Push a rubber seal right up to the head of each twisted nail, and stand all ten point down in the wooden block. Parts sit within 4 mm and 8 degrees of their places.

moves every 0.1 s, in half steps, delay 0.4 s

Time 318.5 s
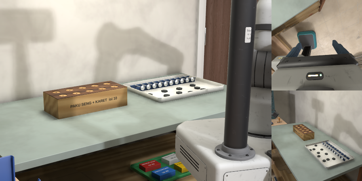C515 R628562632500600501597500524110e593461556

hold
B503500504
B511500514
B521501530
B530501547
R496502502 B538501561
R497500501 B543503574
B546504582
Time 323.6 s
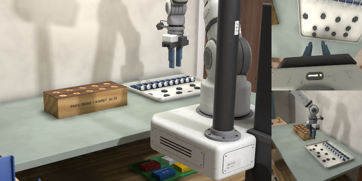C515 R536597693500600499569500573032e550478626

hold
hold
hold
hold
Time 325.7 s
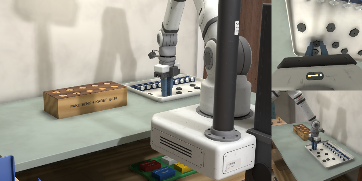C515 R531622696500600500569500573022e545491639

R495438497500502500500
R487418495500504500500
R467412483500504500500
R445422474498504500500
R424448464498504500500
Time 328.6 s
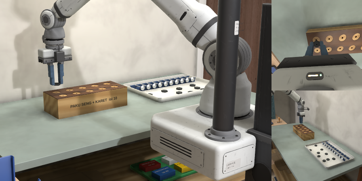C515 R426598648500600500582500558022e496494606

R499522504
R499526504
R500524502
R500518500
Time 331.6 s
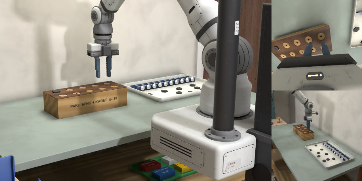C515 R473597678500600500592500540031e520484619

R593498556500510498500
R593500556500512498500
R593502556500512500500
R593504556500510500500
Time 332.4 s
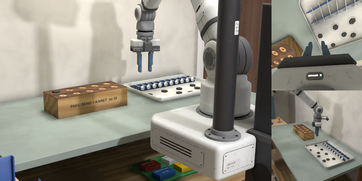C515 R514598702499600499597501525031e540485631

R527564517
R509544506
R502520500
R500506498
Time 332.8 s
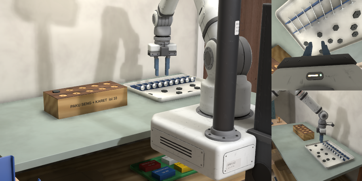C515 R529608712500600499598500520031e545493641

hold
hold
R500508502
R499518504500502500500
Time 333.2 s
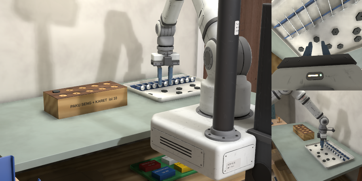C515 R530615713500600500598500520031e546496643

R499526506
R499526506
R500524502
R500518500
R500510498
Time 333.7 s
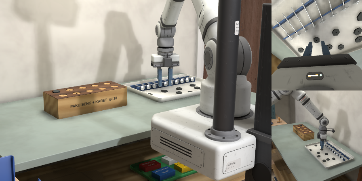C515 R530617713500600500598500519031e545498645

hold
R500500500
R500500500502500500486
hold
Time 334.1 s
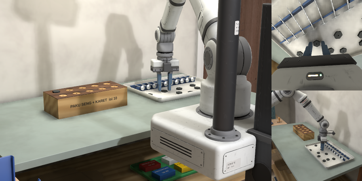C515 R530622714500600500598500519031e545501647

hold
hold
hold
hold
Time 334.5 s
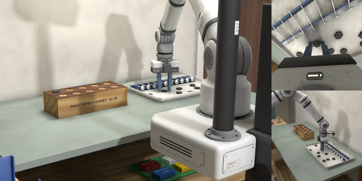C515 R530622714500600500598500519029e545500647

R500500500500500500494
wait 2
R500482500
R498462500500498500500
R493432494500496500500
R484412490500492500500
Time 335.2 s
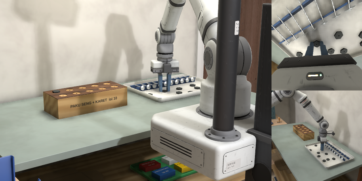C515 R530622714500600500598500519022e545500647

R465410477500490500500
R441424463498488500500
R423452452498488500500
R413476445500490500500
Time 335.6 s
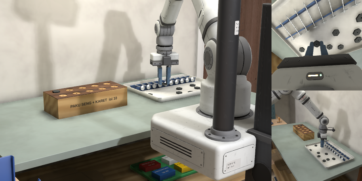C515 R528609713500600501597500523022e545493641

R407490444500490500500
R405498441500490502500
R405500441500490502500
R407500442500488500500
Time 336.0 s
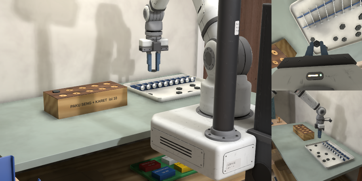C515 R513598703500600500595499531022e539485631

R407500442498488500500
R405500441498490501500
R405500443500490502500
R407500442500490500500
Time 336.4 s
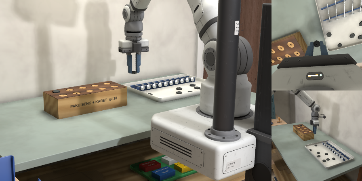C515 R492597690500600501592499538022e529484625

R407500442500488500500
R405498441500488502500
R405498443500490502500
R407500442500490500500
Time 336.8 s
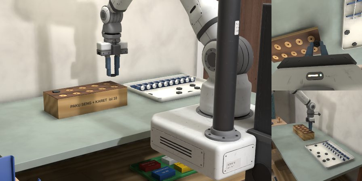C515 R471597678500600500589500545022e519484619

R409502444500490500500
R416504448500490502500
R441514463
R468520480
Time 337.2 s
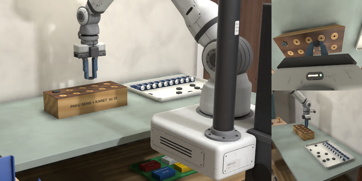C515 R451597665501600500585500553022e509487613

R489516493500498500500
R498504500
R500500500500500500500
hold
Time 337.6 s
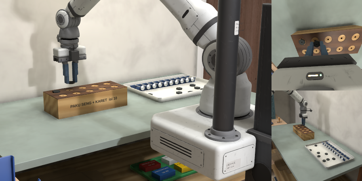C515 R438600657500600500583500556022e502492610

hold
R502510500
R502518500
R502520500
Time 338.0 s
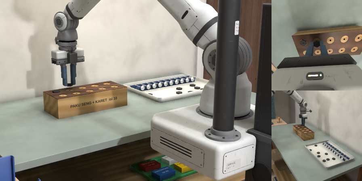C515 R437601657500600500582500557022e501492611

R500514500
R500508498
R500504498500500500510
R500502500500500500509
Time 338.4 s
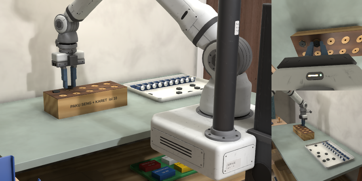C515 R437604657500600500582500557022e500494611

R500500500
hold
hold
hold
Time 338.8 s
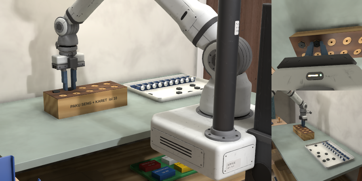C515 R437605657500600500582500557029e500494611

R500482500500494500500
R505466503500484500500
R531462516500474500500
R558468531500466500500
R574480543500464500500
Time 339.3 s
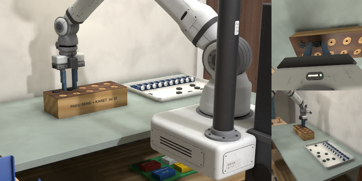C515 R437605657500600500582500557031e500494611

R581494545500462500500
R583500546500462500500
R583500546500462500500
R583498546500462500500
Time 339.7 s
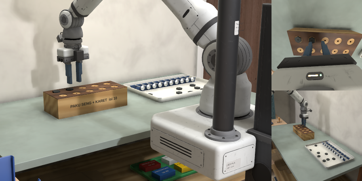C515 R446597661500600500568500573031e508488612

R583498548500462500500
R583500548500462500500
R583500546500462498500
R583500546500462498500
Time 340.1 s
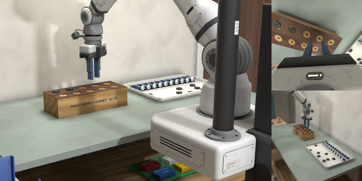C515 R464597671499600500545500589031e517484617

R581500547500462500500
R583502548500462500500
R583504546500462500500
R579514545500462500500
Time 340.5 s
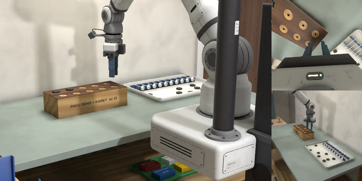C515 R482597681500600500518500598031e526482621

R576528542500464498500
R565552537500476498500
R550570529500490500500
R529564516
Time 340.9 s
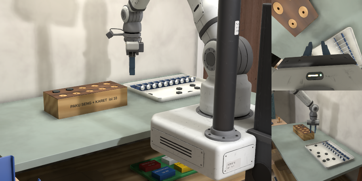C515 R500598692499600500490500599031e534483627

R513546507
R502522500
hold
R500500500
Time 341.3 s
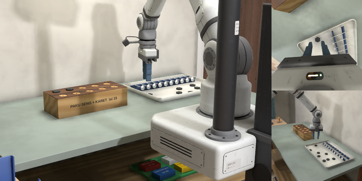C515 R513610699500600499475501597031e537490635

hold
hold
R498508500500498500500
R499516498
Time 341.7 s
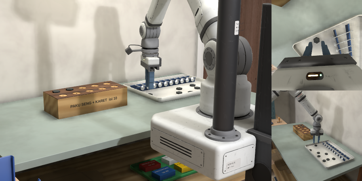C515 R513615699500600500475500597031e537491637

R499526498500498500500
R500530498500496500500
R500526500
R500518500
hold
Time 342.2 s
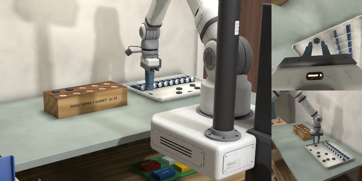C515 R513617699500600500474500597031e536493638

hold
R500500500500500500486
hold
hold
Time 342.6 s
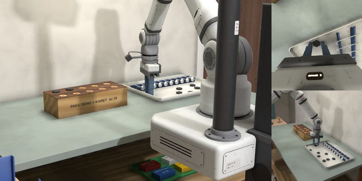C515 R513622699500600500473500596031e535495640

hold
hold
hold
R500484500500502500494
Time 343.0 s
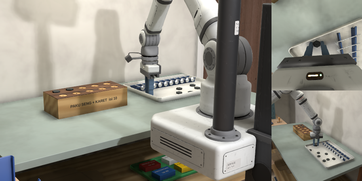C515 R513622699500600500473500596024e535495640

R500466500500506500500
R497442497500518500500
R491424494500528500500
R477420486500534498500
R464428479500536498500
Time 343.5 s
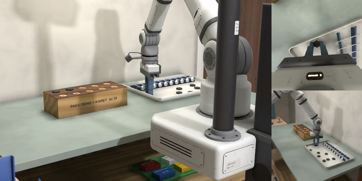C515 R513620699500600500474500596022e536493638

R447446472500536500500
R436462465500536500500
R427478461500536500500
R424492458500536500500
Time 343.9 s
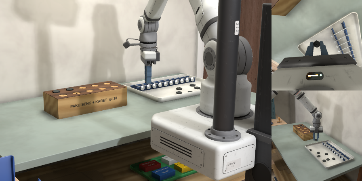C515 R509605697500600500495500600022e536485630

R423498460500536500500
R425500461500536502500
R424500458500536502500
R424500458500536500500
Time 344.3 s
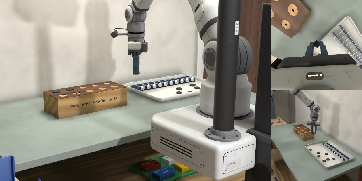C515 R495597689501600500522500598022e530482624

R424500458500536500500
R424500458500536500500
R425500461500536502500
R425500461500536502500
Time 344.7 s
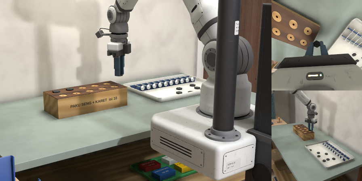C515 R479597681500600500547500588022e522483620

R424502458500536500500
R430506460500532500500
R449514473500520500500
R473520485500510502500
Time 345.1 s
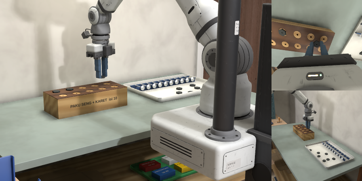C515 R462598672500600500569500572022e514486616

R489514495
hold
hold
hold
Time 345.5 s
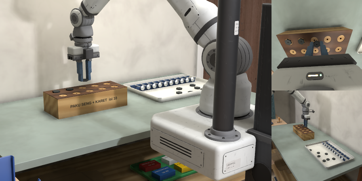C515 R449600665501600500582499557022e507490614

R502510500
R502520499
R502520500
R500514500
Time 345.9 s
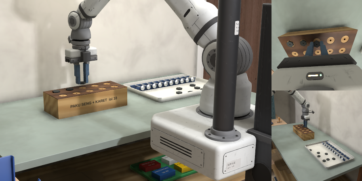C515 R448601664500600500582500557022e507490614

R500508500
R500504500500500500510
R500500500500500500509
hold
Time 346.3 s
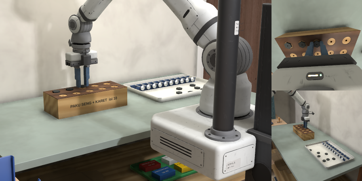C515 R449605664500600500582500557022e506491615

hold
hold
hold
hold
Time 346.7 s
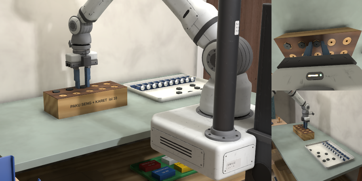C515 R449605664500600500582500557032e506492615

hold
R500486500500498500500
R506470501500496500500
R530462512500492500500
R560466525500490500500
R581478537500488500500
R593492542500486500500
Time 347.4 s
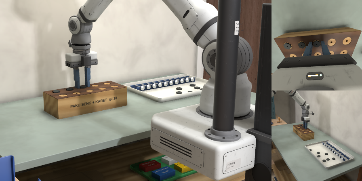C515 R448603664500600500582500558031e507490615

R596500543500486500500
R597500541500488498500
R597500541500488498500
R596498543500488500500
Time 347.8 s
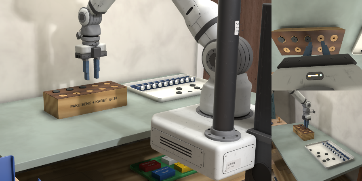C515 R462597670500600500577500564031e516484616

R596498543500488500500
R596500543500486498500
R595500542500486498500
R595500542500488500500
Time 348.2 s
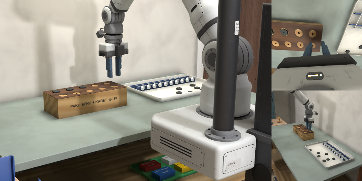C515 R483597680500600500570500571031e527481620

R596500543500488500500
R596500543500486500500
R595500542500486498500
R595504542500488498500
